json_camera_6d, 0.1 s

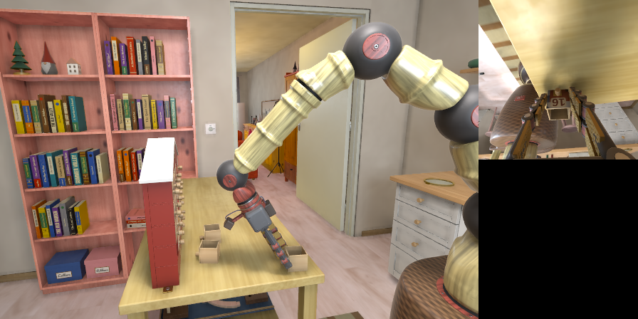R 125 272 726, 51 83 21, -7 -20 98, 49. Base. Camera 448, -2 -98 -19
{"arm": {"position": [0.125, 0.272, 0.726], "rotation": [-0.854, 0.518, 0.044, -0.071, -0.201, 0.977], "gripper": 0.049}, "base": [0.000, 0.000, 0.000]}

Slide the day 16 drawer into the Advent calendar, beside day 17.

{"arm": {"position": [0.125, 0.270, 0.725], "rotation": [-0.855, 0.516, 0.044, -0.072, -0.202, 0.977], "gripper": 0.042}, "base": [0.000, 0.000, 0.000]}
